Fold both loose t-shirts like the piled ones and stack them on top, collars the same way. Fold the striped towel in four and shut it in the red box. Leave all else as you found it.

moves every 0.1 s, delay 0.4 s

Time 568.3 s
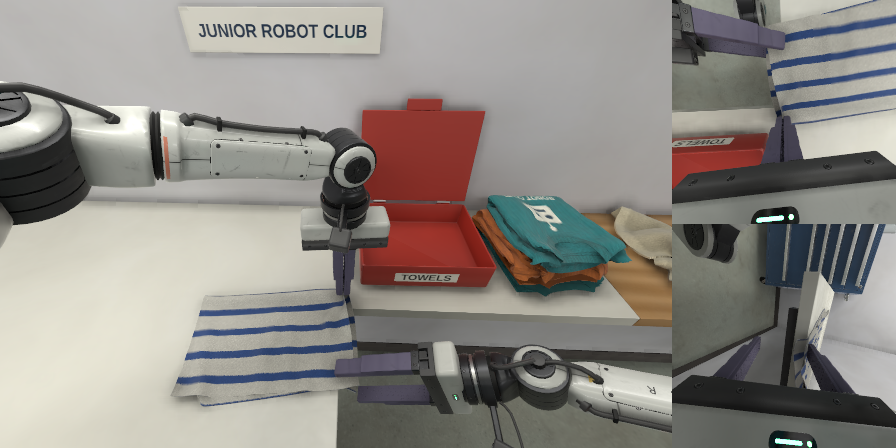C540 R504627300410540514460408506085e624568257 L502612334500600500400500495002e437526301 E500540

R494486498
R492482498
R493484498
R496490499
hold
hold
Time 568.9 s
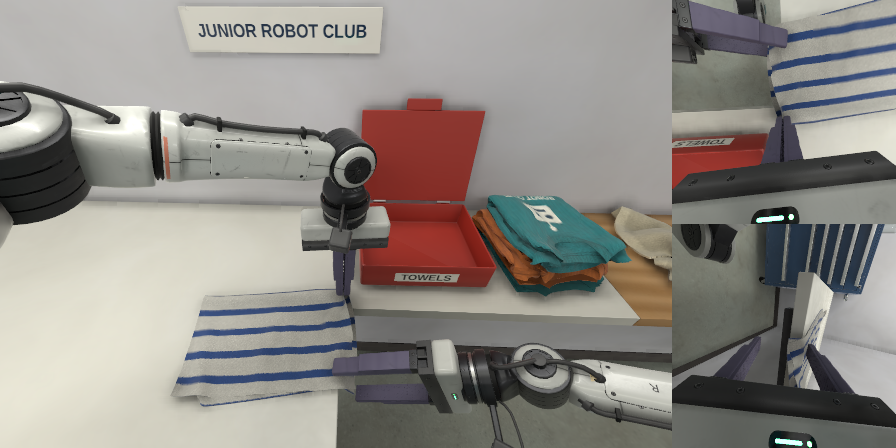C540 R502623300410541514460409506085e624564259 L502612334500600500400500495002e437526301 E500540

hold
hold
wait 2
R500500500500500500460
R500499500500500500460
R500499500500500500460
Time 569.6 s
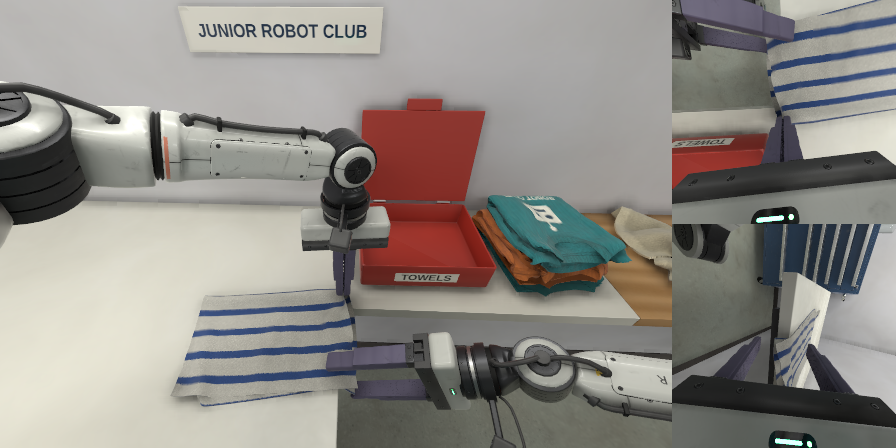C540 R501620299410541514460409506085e624562260 L502612334500600500400500495002e437526301 E500540

hold
R500500500500500500467
hold
hold
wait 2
R501496500500500500480
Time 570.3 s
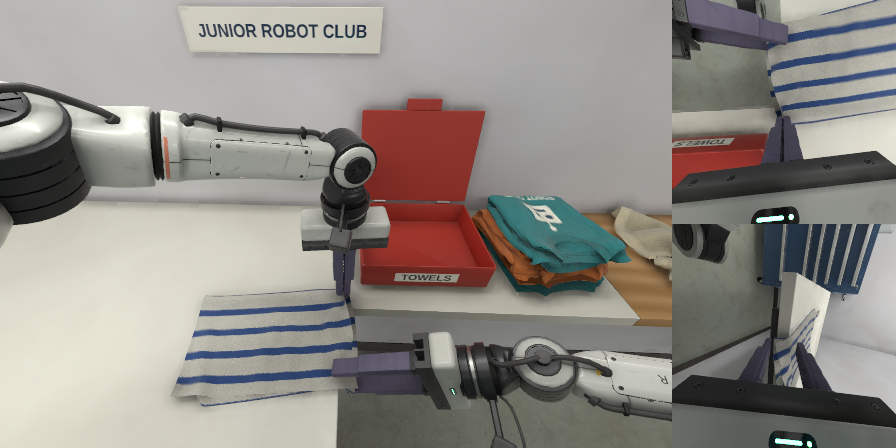C540 R501620299410541514460409506044e624562260 L502612334500600500400500495002e437526301 E500540

R502493500
R502495500500500500497
hold
hold
R500498500
R500495500
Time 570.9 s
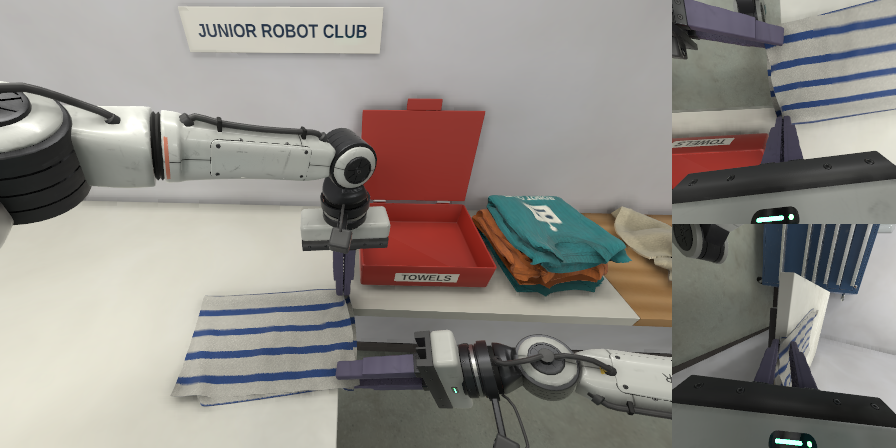C540 R501618299410541514460409506020e624561260 L502612334500600500400500495002e437526301 E500540

R500496500
R500499500500500500503
hold
hold
hold
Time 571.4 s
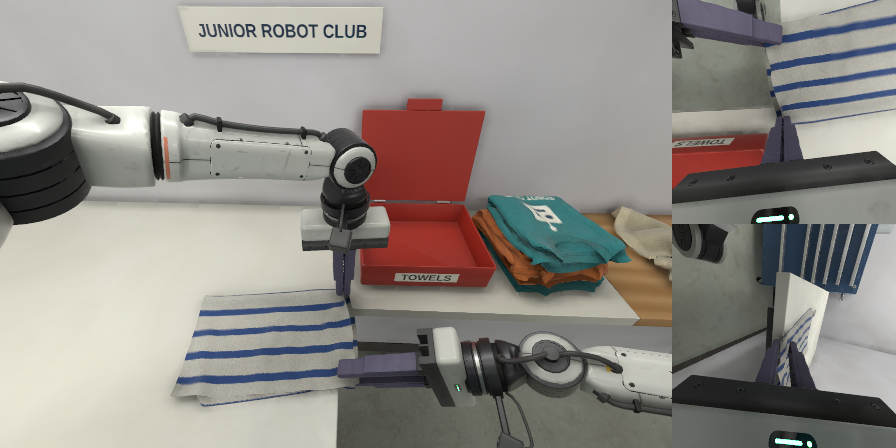C540 R501616299410541514460409506017e625559260 L502612334500600500400500495002e437526301 E500540

hold
R500500500500500500479
R500499500
hold
hold
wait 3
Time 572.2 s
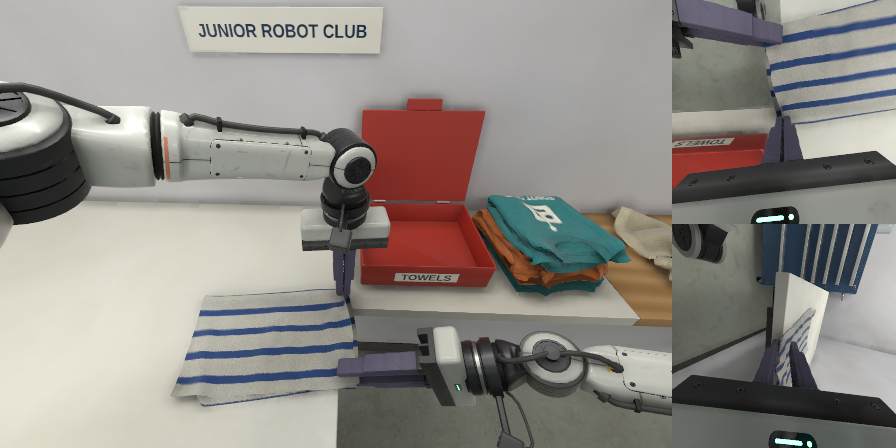C540 R501616299410541514460409506004e625559260 L502612334500600500400500495002e437526301 E500540

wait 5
Re500504497
R499496499501499498500 L499496500499500501500
R499489500502499493500e498474515 L498490499497500503500
R498484500503498490500e495459523 L497485499496501504500
R499482499504497489500e491452524 L497482499496501504500
R499481499504497488500e492458519 L497481499496501504500
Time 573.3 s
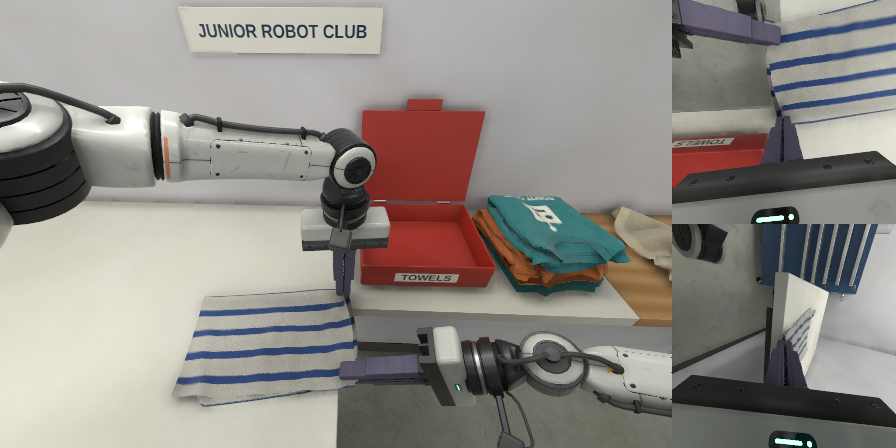C540 R501616299410541514459409506003e625560260 L502612334500600500400500495002e437527301 E500540

R499479500504497487500e493469511 L497480499496502505500
R499478500504497486500e492472510 L496479499495502506500
R499476501505497485500 L495477498495500505500
R498474501505496486500 L492475498496496502500
R498475500504494487500 L490475497497493500500e492488497
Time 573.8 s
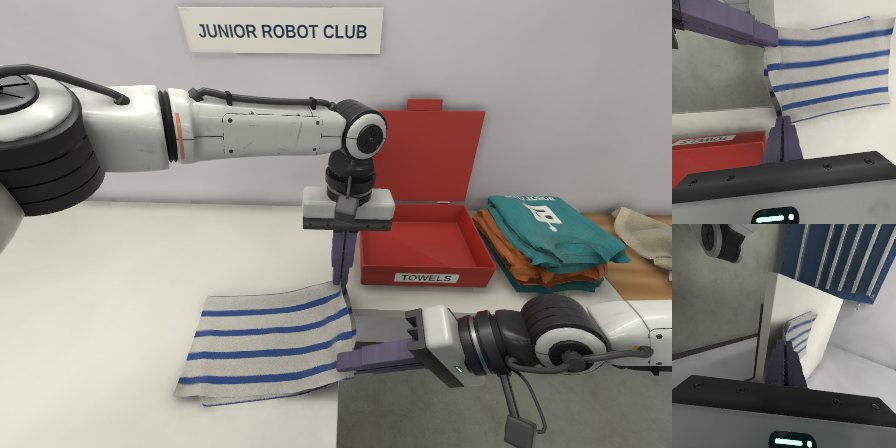C540 R501607298419557513442418497003e622541269 L500603334492599492400492497002e442524301 E500540

R499475499504493487500 L489475498498491499500e489486497
R500475499504493487500 L489475498498491499500e489487497
R500475500504493487500 L489475498498491499500
R499475500504493487500 L488475498498490499500
R499475500504493487500 L489475498498490499500
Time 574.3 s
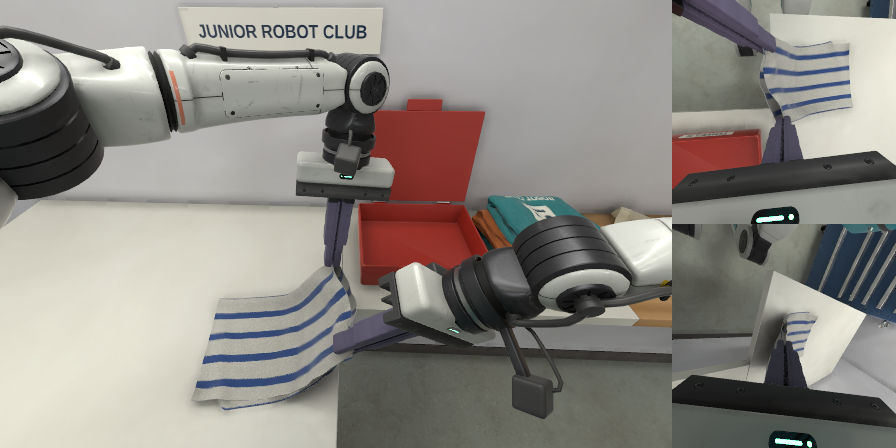C540 R500593299436576513424437485003e616525275 L497590333489598485401487491002e444519299 E500540

R500475500504492488500 L490476497498490498500
R504476502504490489500 L491476498500489497500
R507477505505489490500e489483498 L493477497501487496500e480486492
R508478506506488491500 L495478496502486495500
R508478505506488491500 L495478496502486495500
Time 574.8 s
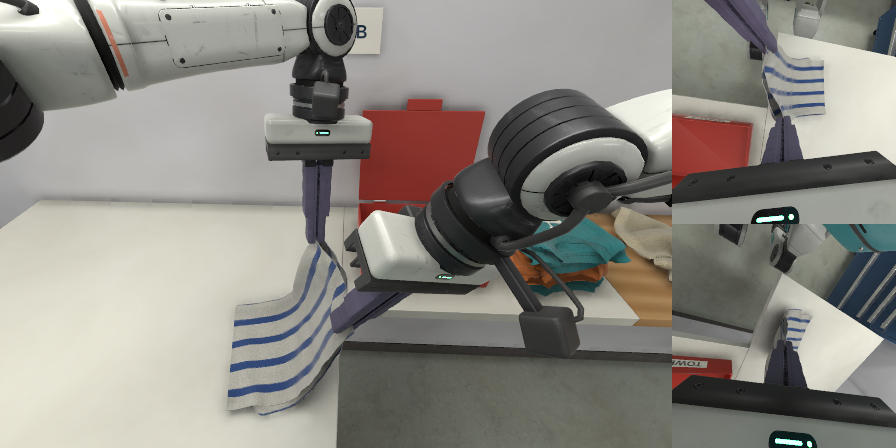C540 R500579299455588512413460470003e605509279 L490576332495598480404489474002e437513297 E500540

R507478505506488491500 L494477497502486495500
R507478506506488491500 L494478497502486495500
R508478505506488491500 L495478497502486495500e480488488
R508478505505489491500 L495478497502486495500
R508477506506489490500 L494477497502486495500
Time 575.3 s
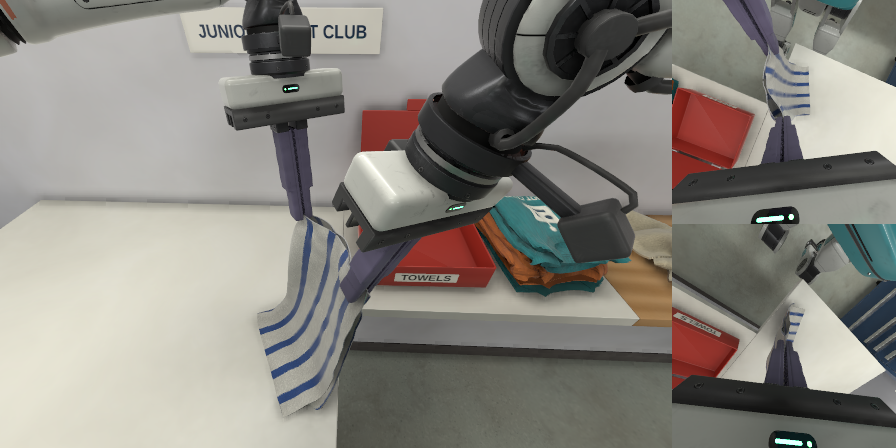C540 R504566301469594513417480448003e599500278 L487563330508598483413498450002e426506294 E500540

R509479507506488491500 L495478497502486496500
R514482508505487494500 L503482497503487497500
R519485511504487497500 L510486498503487498500
R521487513504488498500 L513487498502486499500e503487492
R520488513504488498500 L512486498502486499500
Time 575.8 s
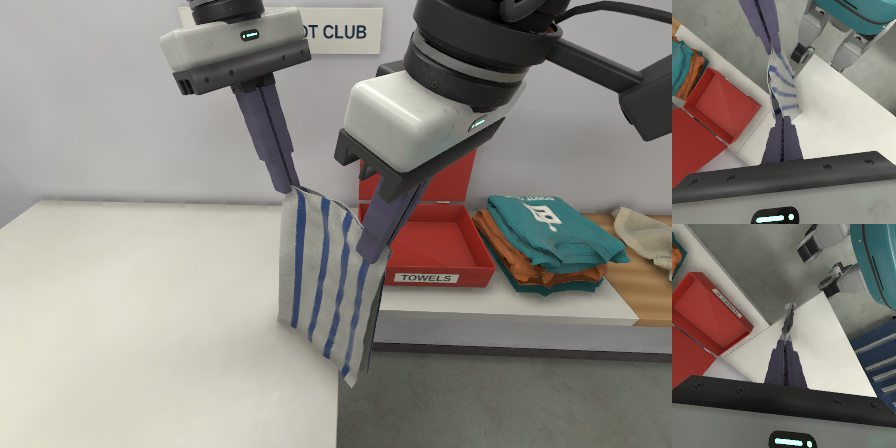C540 R509553304484597519431502428003e593494276 L483550328522597492433509427002e413500286 E500540

R519487512504487498500 L512486498502486499500
R520487512504487498500 L513487498502486498500
R520487512504487497500e512503492 L513487498503487498500
R520486512504487497500e511502492 L512487497503487499500
R520486512505487498500e510501491 L511487497502486499500
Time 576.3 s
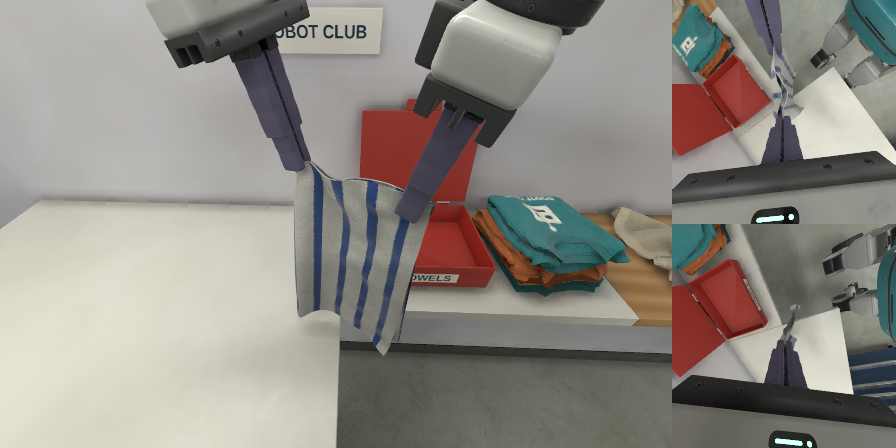C540 R519546310483596522449510415003e599496274 L489542327525597502452514413002e413495282 E500540

R521488512504488498500e511503491 L514488498502487499500
R525491512503490499500 L521491500502489499500
R529495511503492499500 L527494501502491499500e523489497
R531497511503493499500 L530496502503492499500e526489497
R531496511502493499500 L529497501503493500500e527492498
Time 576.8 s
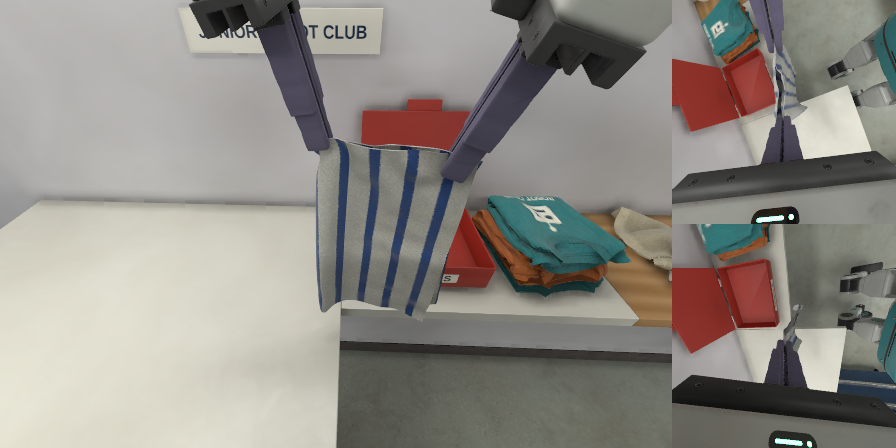C540 R531538317481595525474520405003e607499269 L497534325525596515479520404002e417487278 E500540

R530496511502493499500 L529496502503493499500e528494498
R527497509502493500500 L527496502502493499500e526495498
R517498505 L515498500
L504500500
hold
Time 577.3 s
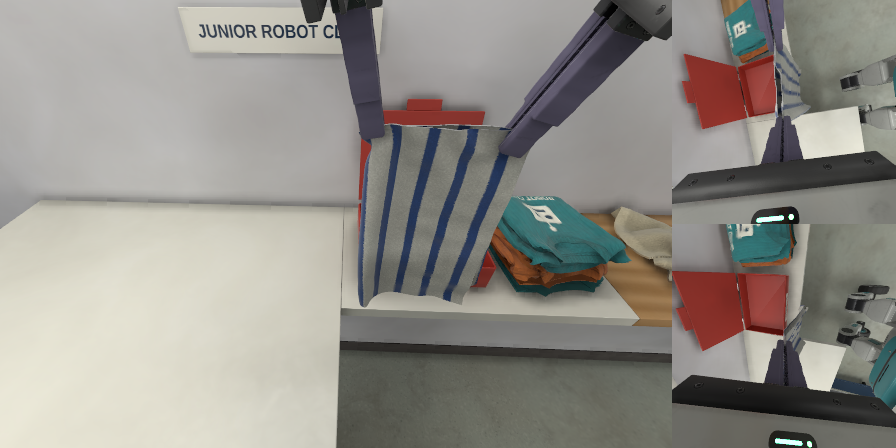C540 R546535323479594526487524404003e614504265 L511532326523595522493524403002e429483276 E500540

hold
hold
L500500500500499500500
hold
hold
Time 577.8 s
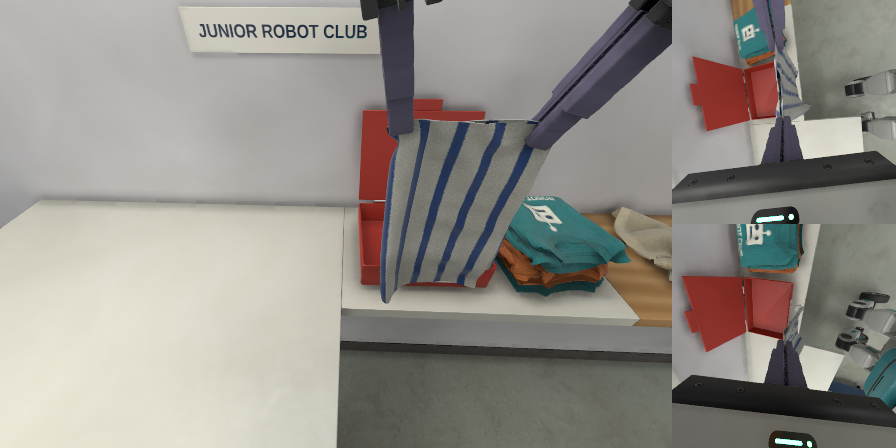C540 R552535325477594527492525404003e618507263 L516532326522594524498525403002e436482276 E500540

hold
hold
hold
hold
hold
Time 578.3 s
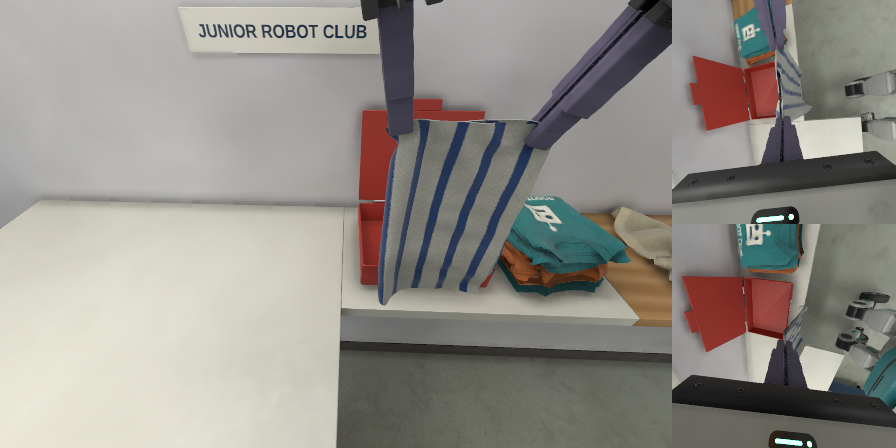C540 R552535325477594527492525404003e617507263 L516532326522594524498525403002e436482276 E500540

hold
hold
hold
hold
hold
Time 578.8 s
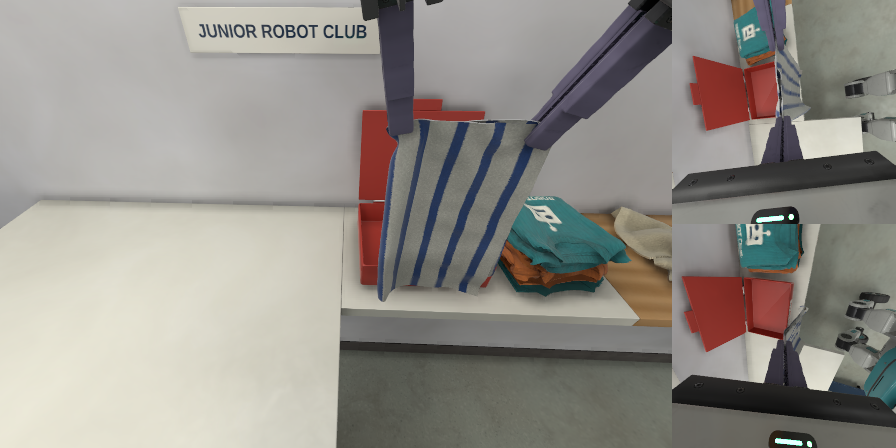C540 R552535325477594527492525404003e617507263 L516532326522594524498525403002e436482276 E500540

hold
hold
hold
hold
hold
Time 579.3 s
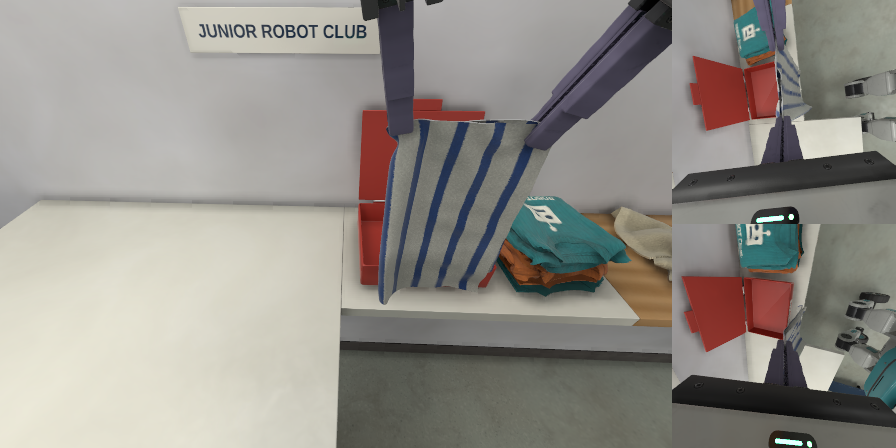C540 R552535325477594527492525404003e617507263 L516532326522594524498525403002e436482276 E500540

hold
hold
hold
hold
hold
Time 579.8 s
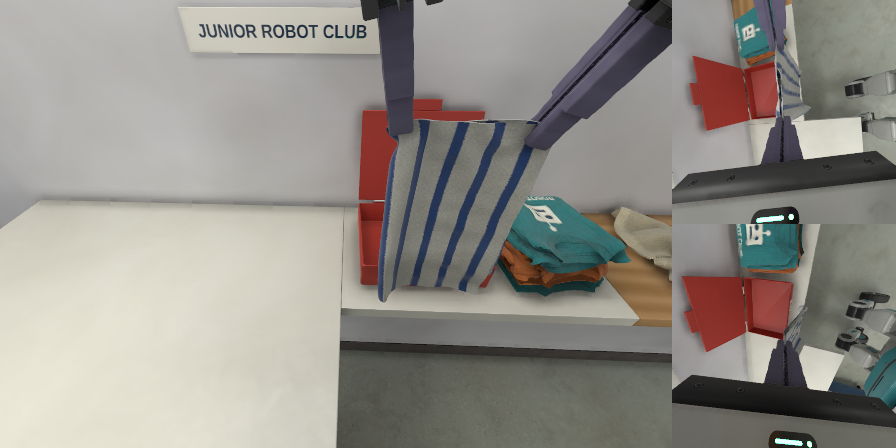C540 R552535325477594527492525404003e617507263 L516532326522594524498525403002e436482276 E500540

R503500508501500500500 L503499508501500500500
R506500516502500500500 L506499515502500500500
R508500519 L508500518
R508499518502500500500 L508500519502500499500
R508499518503500499500 L507499518
R507499518 L507499518502500499500
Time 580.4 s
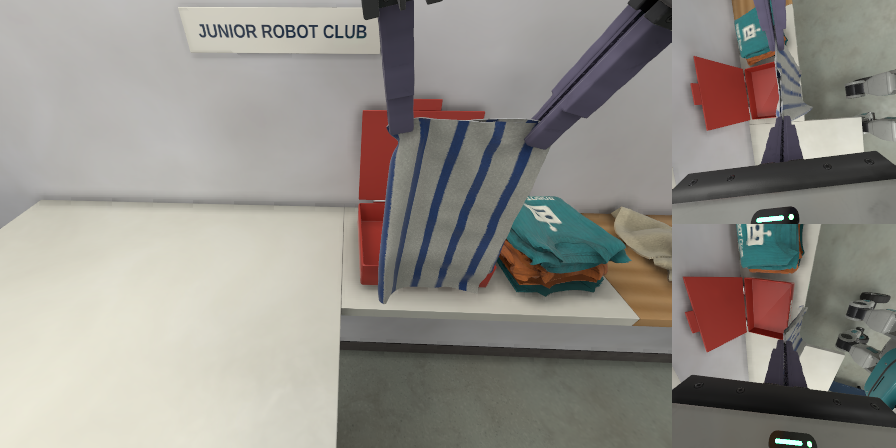C540 R552534326477593527492526404003e617507264 L517531328522594525498526403002e437482276 E500540

R507500518502500500500 L507499519503500499500
R507500518 L507500519503499499500e513504502
R505500518502501500500 L505501519502499499500e511504502
R502502520503501500500 L502502519502500499500
R500503521503500500500 L500503521503500499500
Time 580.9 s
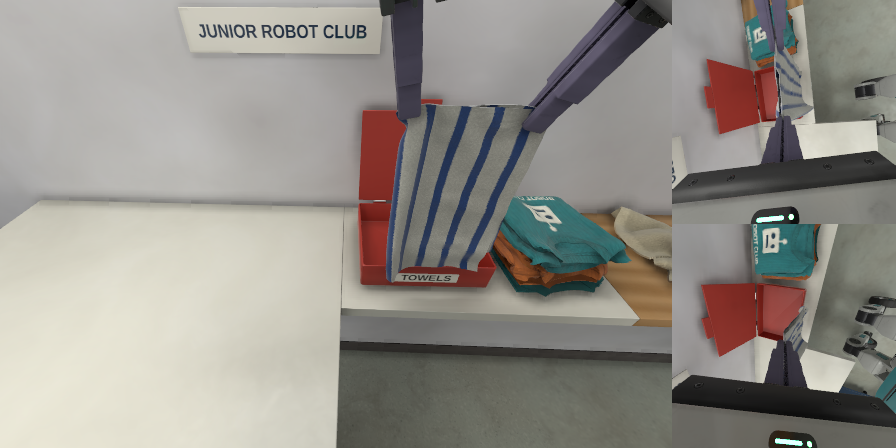C540 R557534337478593530492529405003e615508267 L521531339523593528498529404002e445487281 E500540

R500503521503500500500 L501503521503500499500
R501502521503500500500 L501502521503500499500
R501503519503500500500 L501503519
R501511512 L501511512501499499500
R501519504e505505498 L501519505
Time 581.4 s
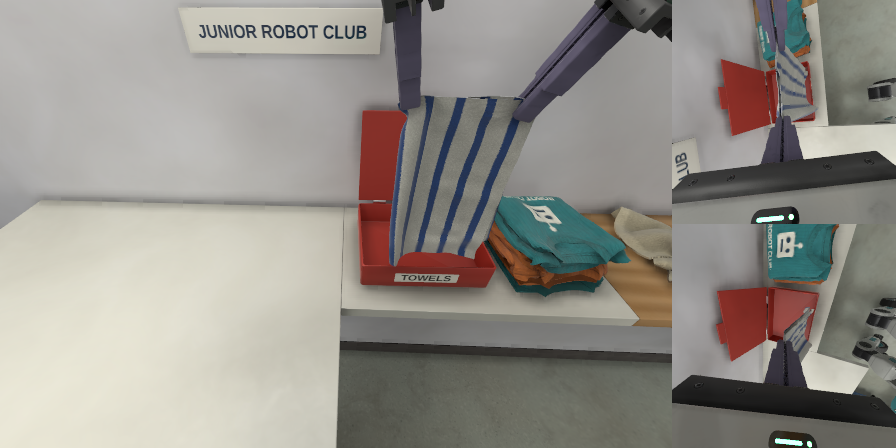C540 R559535347478592534491532406003e613508270 L523532348525592531499532405002e449489283 E500540

R500522501 L500522501501500500500
R500520500 L500520500e493501502
R500513500 L500512501
hold
L500500499
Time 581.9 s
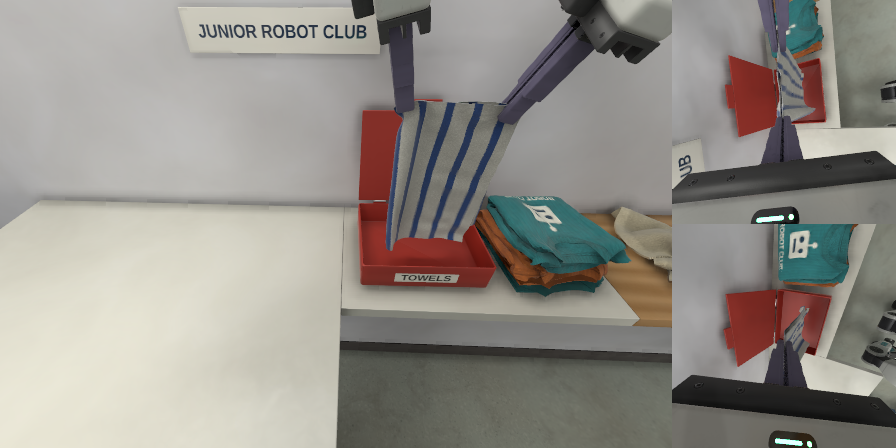C540 R559540355478590537491536407003e612510272 L523537356526590534500535406002e451494286 E500540

hold
hold
hold
hold
R500499500
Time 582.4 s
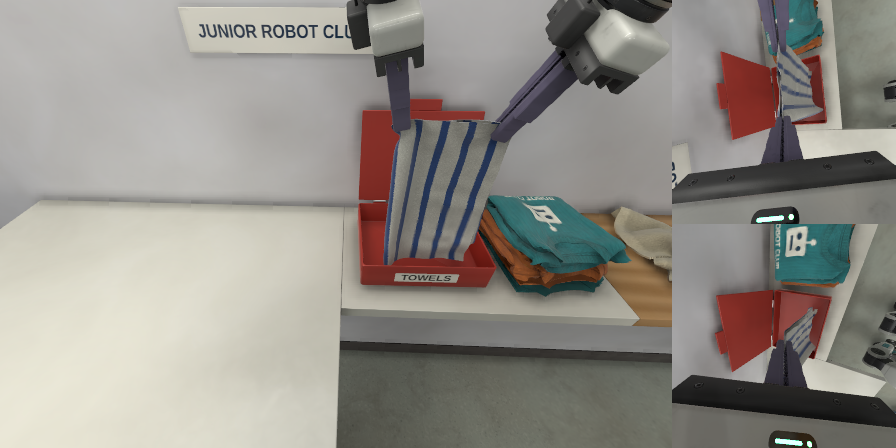C540 R559546355478590537491536407003e614512272 L523543357526590534500535406002e449494287 E500540

hold
hold
hold
hold
hold
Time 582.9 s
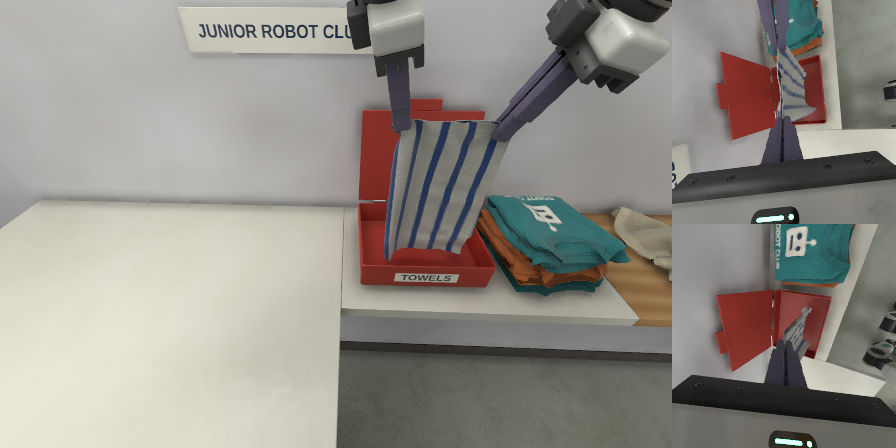C540 R559546355478590537491536407003e613512272 L523543356526590534500535406002e449494287 E500540

hold
hold
hold
hold
hold
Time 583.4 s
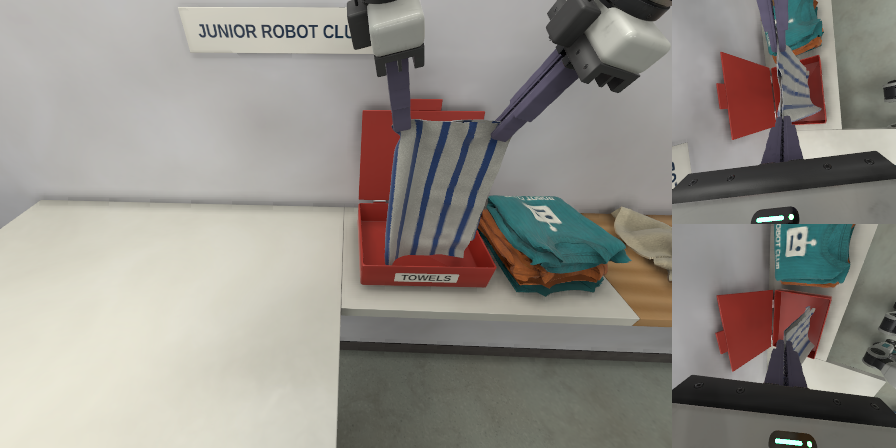C540 R559546355478590537491536407003e613512272 L523543356526590534500535406002e449494287 E500540

R500501500 L499501499
R500505495 L499505495
R500509490 L499509491
R500511488 L500511489
R500511489 L500511489
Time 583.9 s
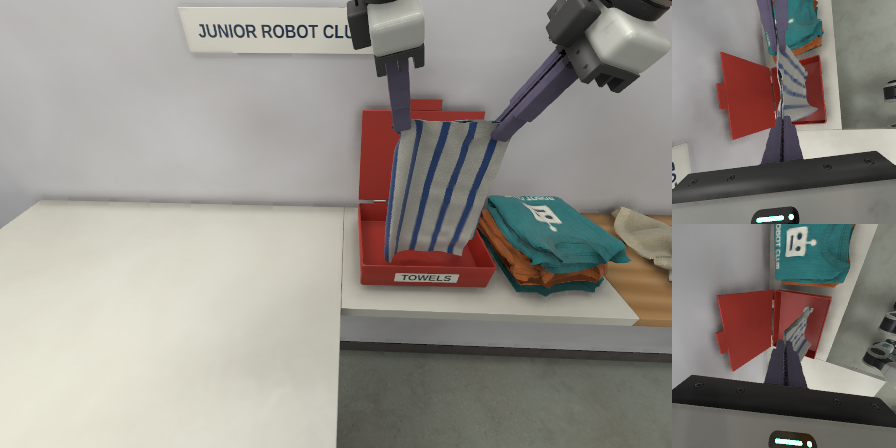C540 R559546355478590537491536407003e613512272 L523543356526590534500535406002e448494287 E500540

R499511496499500500500 L500511495
R500511503 L500510503
R500511506 L500511506
R500511506 L500511506
R500510508501500500500 L500510508
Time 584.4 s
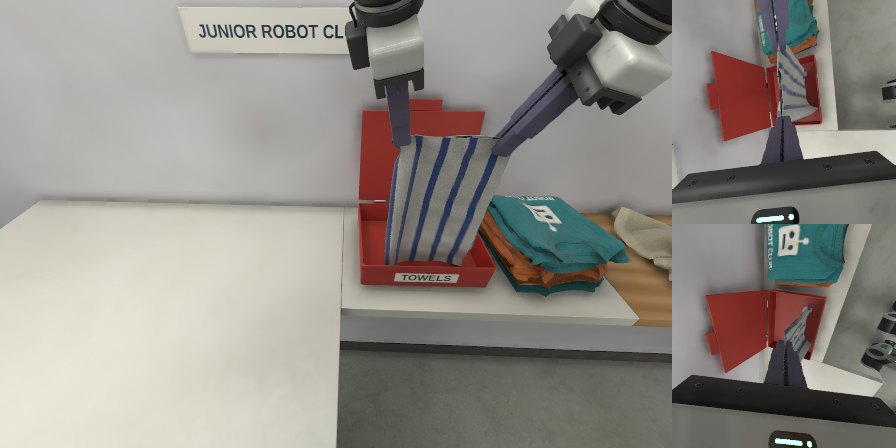C540 R559550350478590537491536407003e617515269 L523547352526590534500536407002e444493286 E500540

R500510510502500500500 L500511511501500499500e502504503
R501511511502500500500 L501511511502500499500
R501510511502500500500 L501510510502500499500
R501510510502501500500 L500510511502500499500
R500511511502501500500 L500510511
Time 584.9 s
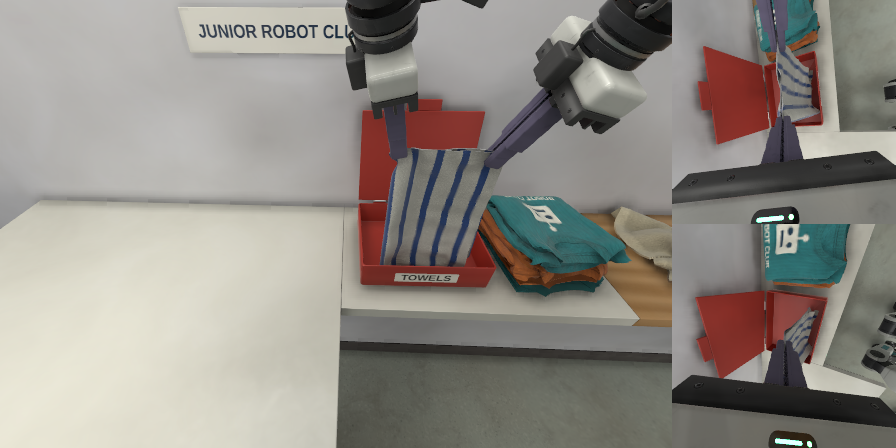C540 R559557354478590537491536407003e617517271 L523554355526590534500535406002e445496289 E500540

R500511512 L500510512502499499500
R501512513501500500500 L501512512
R501512512502500500500 L501513512501500500500
R501512512 L501512513501500500500
R501511512 L500512513502500500500
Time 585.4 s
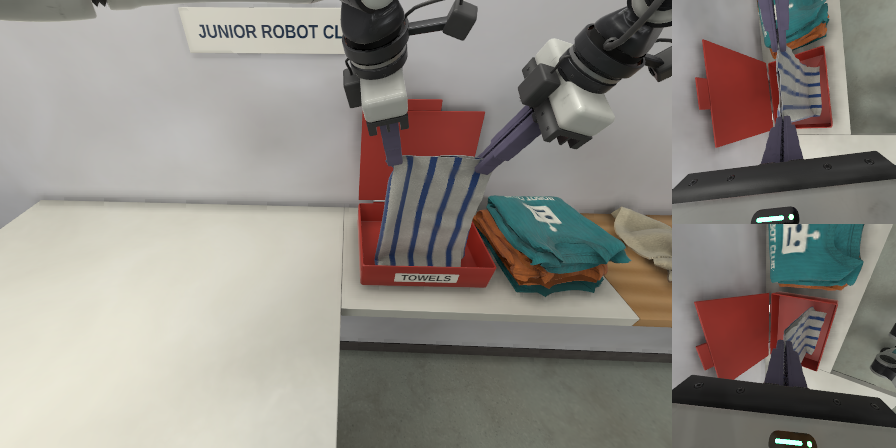C540 R559563360478589540490539408003e616520273 L524560361528589537501538408002e445500291 E500540

R500512513502500499500 L500512513
R501512513 L501512513
R500512513 L501512512502500500500
R501513512501500500500 L501512512
R501513512502500500500 L500513513502499499500
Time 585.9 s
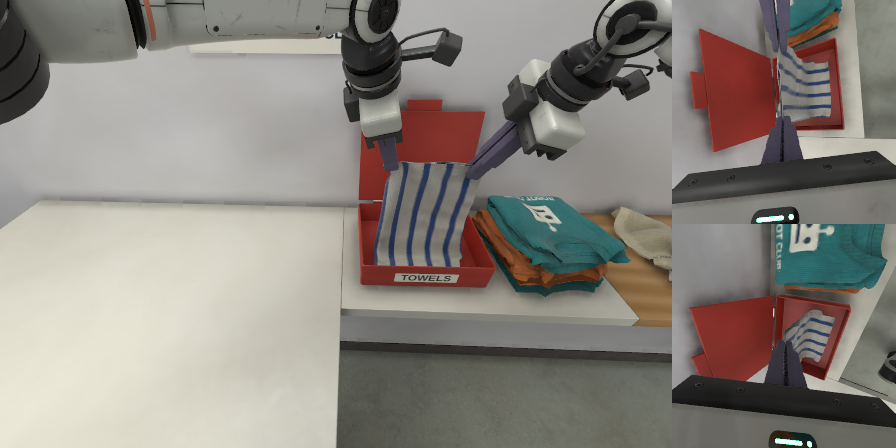C540 R560569366478588541490540409003e614522276 L524566368527588539501540408002e447505293 E500540

R501514513e496503505 L501513513e506509502
R500514513502500500500 L501514513502500499500
R500513512 L500514513
R501514512501501500500 L500514512502500500500
R501514513501501500500 L501513512503500499500
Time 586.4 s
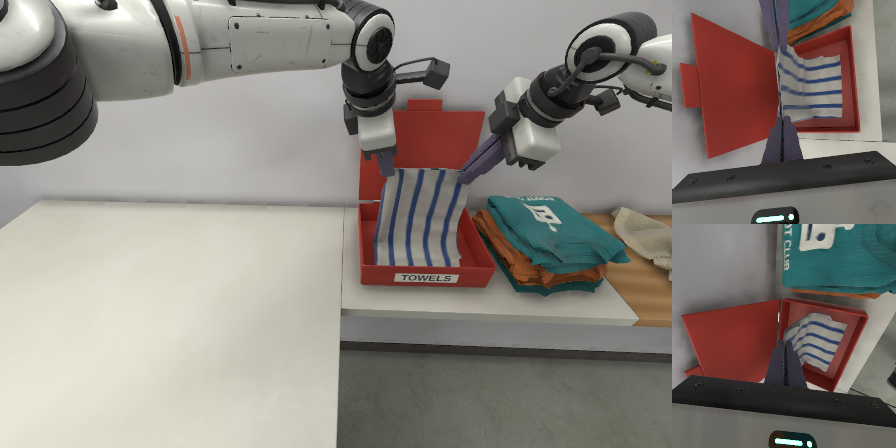C540 R560577374479587544491543410003e611525280 L524574375528587542502543410002e451512296 E500540

R501513512 L501513512
R500508507501500500500 L500508508
hold
hold
hold
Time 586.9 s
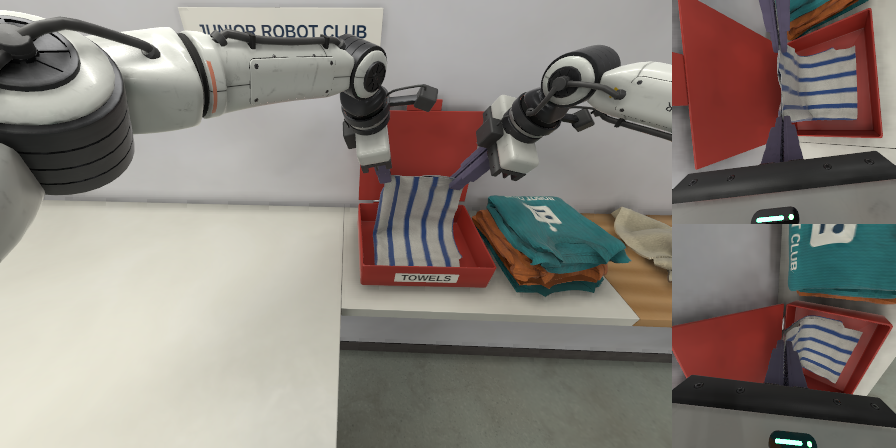C540 R561585381479587545490544411003e608529283 L525581382529585544502546411002e454519298 E500540

hold
hold
hold
R500492494498499500500 L499493493499500500500
R499485487496499500500 L499486487498500501500
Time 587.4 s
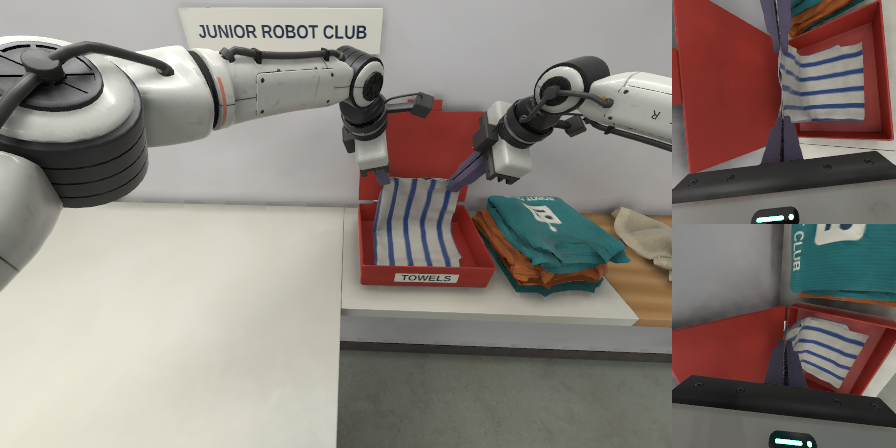C540 R561586382479586546490545411003e608529283 L525583383529585545502546411002e454520298 E500540

R499482484495500500500 L499482484498500501500
R499483484495500500500 L500483484497500501500
R499484484495499501500 L499483485e496483495
R499483485495499500500 L499483484498500501500e495483494
R499483485494499500500 L499483484497500501500e495486494
R499483485494499500500 L499484484e496487495
